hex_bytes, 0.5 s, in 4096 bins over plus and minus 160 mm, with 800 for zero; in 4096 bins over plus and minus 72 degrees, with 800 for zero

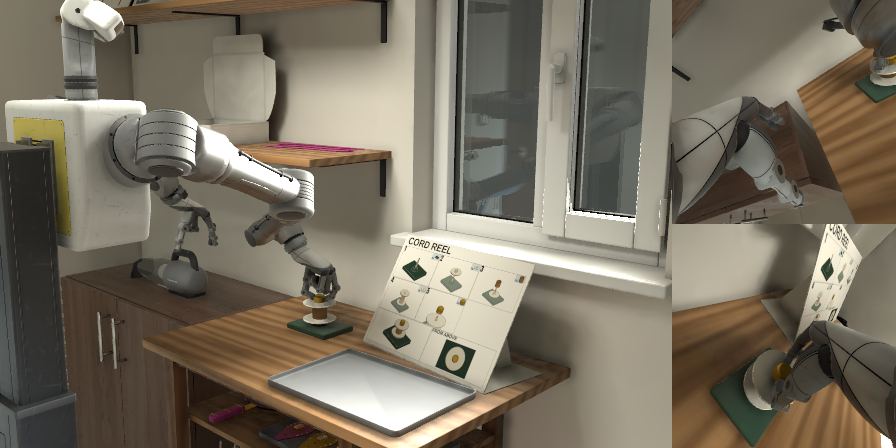R -47 588 1997, -2 100 1, 89 2 -45, 15, tips 16 29 122, 18 71 124, 7 49 68, -11 47 60. L -388 456 2085, -1 100 0, -61 0 -79, 104, tips 9 11 133, 26 -112 135, 7 -113 135, -11 -43 71. Base. Camera 673, 0 19 98, 100 1 0

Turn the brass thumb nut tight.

7FD80A7FD7F58063D3D027F97CC8037FE8387F68008008008008008008018017FF800800800000800800800800800800800800800800800800800800800
